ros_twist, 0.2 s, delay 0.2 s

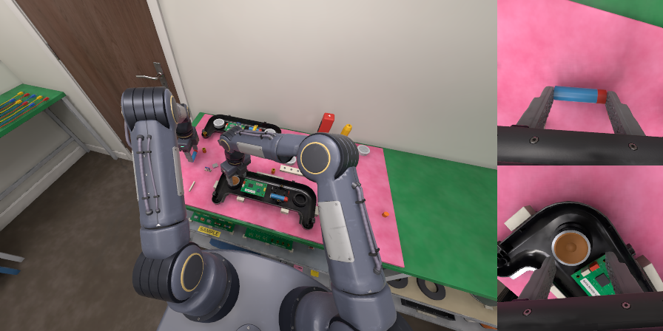R 444 191 65, 0 -1 -100, 86 -51 0, 61. L 519 435 55, 0 0 -100, 99 16 0, 64. Base. Camera 45 25 715, 58 17 -80, 29 -96 0

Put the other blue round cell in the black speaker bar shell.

right_twist: {linear: {x: 0.030, y: -0.239, z: 0.019}, angular: {x: 0.00, y: 0.00, z: -0.24}}
right_gripper: {position: 0.061}
left_twist: {linear: {x: -0.030, y: -0.190, z: 0.038}, angular: {x: 0.00, y: -0.01, z: -0.74}}
left_gripper: {position: 0.053}
cmd_vel: {linear: {x: 0.000, y: 0.000}, angular: {z: 0.00}}
